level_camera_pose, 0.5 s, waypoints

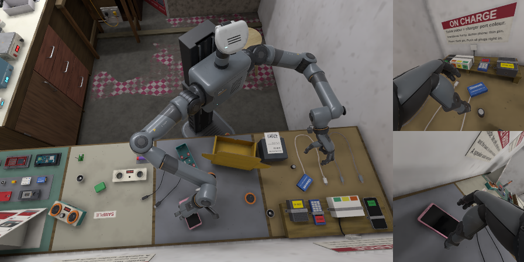R -66 1013 -32, 0 100 -2, -90 -1 -43, 93, tips 17 -8 124, 29 101 125, 6 102 125, -13 40 67. L 575 942 222, -20 89 -42, -74 14 66, 72, tips 17 -2 124, 27 -90 125, 6 -90 125, -13 -40 66. Base. Camera 1097, -3 93 37, 100 3 0
R484753242500600498410499457093t500500500i500500500m500500500r500500500 L644735306480589458426514566072t500500500i500500500m500500500r500500500 B500500500

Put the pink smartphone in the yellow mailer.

R483753242500600498410500457092i500499500 L645754286475590464427506568071t500499500i500499500m500499500r500500501
